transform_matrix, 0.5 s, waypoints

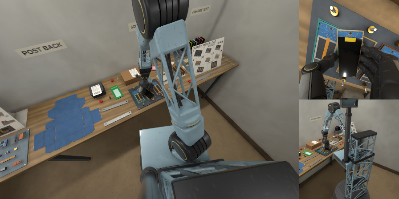R 578 154 40, -1 1 -100, 66 -76 -2, 64, tips 0 -46 176, 30 42 178, 0 42 178, -30 42 178. Base. Camera 8 194 805, 52 -7 -85, -14 -99 0
matrix: 0.755 0.655 -0.008 0.578 0.655 -0.755 0.013 0.154 0.002 -0.015 -1.000 0.040; gripper: 0.064; thumb: 0.000 -0.046 0.176; index: 0.030 0.042 0.178; middle: 0.000 0.042 0.178; ring: -0.030 0.042 0.178
base: 0.000 0.000 0.000

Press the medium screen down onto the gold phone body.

matrix: 0.795 0.607 -0.008 0.578 0.607 -0.795 0.015 0.149 0.003 -0.017 -1.000 0.039; gripper: 0.047; thumb: 0.000 -0.041 0.175; index: 0.030 0.040 0.178; middle: 0.000 0.039 0.178; ring: -0.030 0.040 0.178
